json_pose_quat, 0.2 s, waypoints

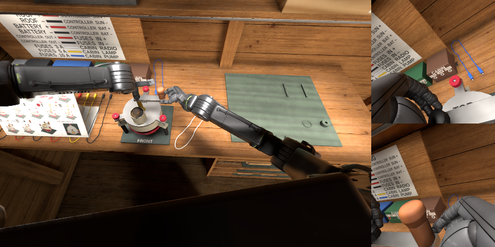R 541 20 1054, 16 85 -50, 98 -19 0, 9, tips 13 24 104, 13 54 105, 5 38 52, -9 36 47, -18 35 43. L 558 121 1074, -1 -1 -100, -98 -20 1, 22, tips 13 -22 105, 20 -56 106, 5 -57 105, -8 -33 52, -18 -33 47. Base. Camera 121 -10 1567, 49 -7 -87, -15 -99 0
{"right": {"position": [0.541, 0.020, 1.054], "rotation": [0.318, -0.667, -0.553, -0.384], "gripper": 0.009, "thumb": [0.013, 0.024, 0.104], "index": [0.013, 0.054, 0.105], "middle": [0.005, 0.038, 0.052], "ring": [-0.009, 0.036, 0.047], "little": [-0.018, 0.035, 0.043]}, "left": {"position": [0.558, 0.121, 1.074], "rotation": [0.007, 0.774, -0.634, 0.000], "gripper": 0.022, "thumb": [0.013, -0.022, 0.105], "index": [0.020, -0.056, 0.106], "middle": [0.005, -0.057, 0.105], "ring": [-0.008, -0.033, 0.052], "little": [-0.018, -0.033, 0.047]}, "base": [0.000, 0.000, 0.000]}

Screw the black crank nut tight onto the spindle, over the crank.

{"right": {"gripper": 0.000, "thumb": [0.017, 0.054, 0.091], "index": [0.019, 0.024, 0.089], "middle": [0.005, 0.037, 0.053], "ring": [-0.009, 0.037, 0.047]}, "left": {"position": [0.558, 0.121, 1.075], "rotation": [0.002, 0.791, -0.612, -0.001], "gripper": 0.006, "thumb": [0.012, -0.024, 0.105], "index": [0.020, -0.052, 0.105], "ring": [-0.008, -0.033, 0.056], "little": [-0.017, -0.033, 0.050]}}
